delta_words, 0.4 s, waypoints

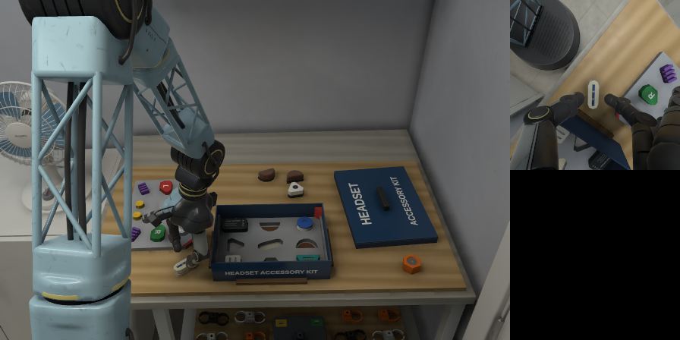R -189 868 787, -21 98 -6, -61 -8 79, 34, tips 0 -30 176, 30 126 156, 0 27 178, -30 123 159. Base. Camera 943, -2 63 78, 100 3 0

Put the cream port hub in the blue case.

R down 29 away 1 tipaway 0 open 1t500500500i500500500m500500500r500504496 B500500500
